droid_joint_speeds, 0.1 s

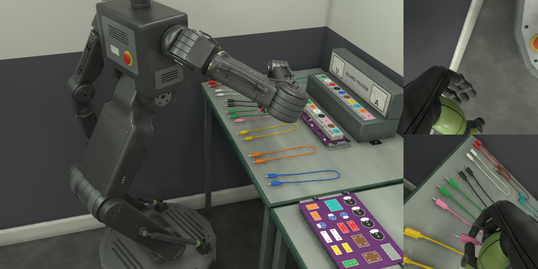R joints 45 70 -65 122 75 -52 -18, 370 -221 876, 0 -10 -99, 44 89 -9, 2, tips 17 34 107, 18 57 108, 6 46 62, -10 43 56, -22 42 50. L joints -33 11 -1 42 10 -28 37, -161 304 439, -69 -32 -65, -40 -58 71, 36, tips 15 -21 124, 21 -72 126, 4 -73 125, -12 -73 122, -27 -75 109. Torso joints 449. Base. Camera -649 -1121 1668, 52 65 -55, 77 -63 -1

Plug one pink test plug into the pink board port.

[0.09, 0.09, 0.09, 0.22, -0.76, -0.13, 0.47, 1.00, 0.000, 0.000, 0.000, 0.000, 0.000, 0.000, 0.000, 0.000, 0.000, 0.000, 0.000, 0.000, 0.000, 0.000, 0.000, 0.00, 0.00, 0.00, 0.00, 0.00, 0.00, 0.00, 0.62, 0.000, 0.000, 0.000, 0.000, 0.000, 0.000, 0.000, 0.000, 0.000, 0.000, 0.000, 0.000, 0.000, 0.000, 0.000, 0.000, 0.000, 0.000, 0.00]
